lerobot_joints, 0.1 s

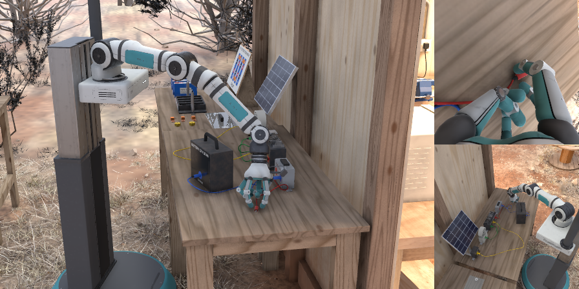R joints 19 87 43 -32 46 164, 716 -327 8, 1 -41 -91, -95 -30 13, 46, tips 0 32 91, 32 -10 147, 20 27 147, -16 22 108, 18 6 106. Torso joints 872. Base. Camera 886 -2178 897, -16 93 -33, 99 17 -1
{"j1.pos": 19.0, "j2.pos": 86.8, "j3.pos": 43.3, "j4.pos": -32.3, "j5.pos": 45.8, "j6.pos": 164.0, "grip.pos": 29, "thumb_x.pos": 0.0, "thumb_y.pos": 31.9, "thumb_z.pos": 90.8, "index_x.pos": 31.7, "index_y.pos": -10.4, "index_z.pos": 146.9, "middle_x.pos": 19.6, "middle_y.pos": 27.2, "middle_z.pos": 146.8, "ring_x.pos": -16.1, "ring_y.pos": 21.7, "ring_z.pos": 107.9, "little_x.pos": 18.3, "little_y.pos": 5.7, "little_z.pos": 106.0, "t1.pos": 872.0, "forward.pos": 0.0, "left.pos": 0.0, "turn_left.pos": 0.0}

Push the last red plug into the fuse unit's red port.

{"j1.pos": 19.0, "j2.pos": 86.8, "j3.pos": 43.4, "j4.pos": -32.3, "j5.pos": 45.8, "j6.pos": 164.0, "grip.pos": 24, "thumb_x.pos": 0.0, "thumb_y.pos": 27.9, "thumb_z.pos": 100.7, "index_x.pos": 23.7, "index_y.pos": -7.4, "index_z.pos": 147.9, "middle_x.pos": 14.6, "middle_y.pos": 20.2, "middle_z.pos": 147.8, "ring_x.pos": -16.1, "ring_y.pos": 21.8, "ring_z.pos": 107.9, "little_x.pos": 23.4, "little_y.pos": 7.9, "little_z.pos": 91.2, "t1.pos": 872.0, "forward.pos": -0.1, "left.pos": 0.0, "turn_left.pos": 0.0}
